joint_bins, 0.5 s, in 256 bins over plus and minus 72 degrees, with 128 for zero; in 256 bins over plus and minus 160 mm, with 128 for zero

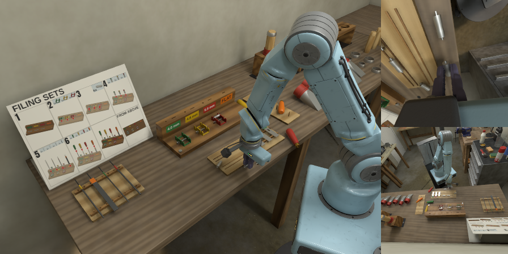R joints -22 29 -27 141 38 21 69, 383 -5 39, 0 0 -100, -88 48 0, 11. Torso joints 478. Camera 261 765 819, 31 -71 -63, -92 -39 -1

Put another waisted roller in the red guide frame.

146 135 122 101 105 152 119 0 128
